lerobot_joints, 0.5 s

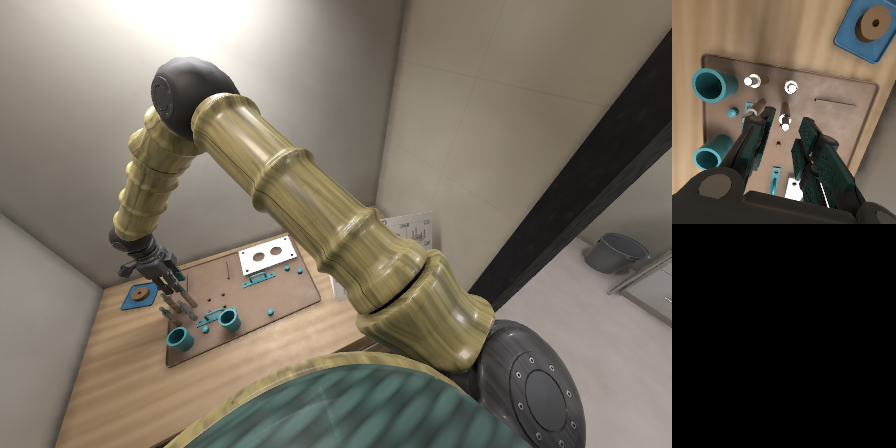R joints 118 -12 30 82 -32 -43 -24, 771 155 166, 0 0 -100, 96 -29 -1, 33. Torso joints 776. Base. Head -36 43. Camera 118 -48 829, 59 -42 -68, -58 -81 0
{"j1.pos": 117.7, "j2.pos": -11.7, "j3.pos": 30.1, "j4.pos": 81.5, "j5.pos": -31.9, "j6.pos": -42.5, "j7.pos": -23.5, "grip.pos": 29, "t1.pos": 775.7, "forward.pos": 0.0, "left.pos": 0.0, "turn_left.pos": 0.0, "pan.pos": -35.6, "tilt.pos": 43.2}

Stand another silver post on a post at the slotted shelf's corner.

{"j1.pos": 113.4, "j2.pos": -13.3, "j3.pos": 27.5, "j4.pos": 79.5, "j5.pos": -32.8, "j6.pos": -39.4, "j7.pos": -23.2, "grip.pos": 29, "t1.pos": 775.7, "forward.pos": 0.0, "left.pos": 0.0, "turn_left.pos": 0.0, "pan.pos": -35.5, "tilt.pos": 43.1}
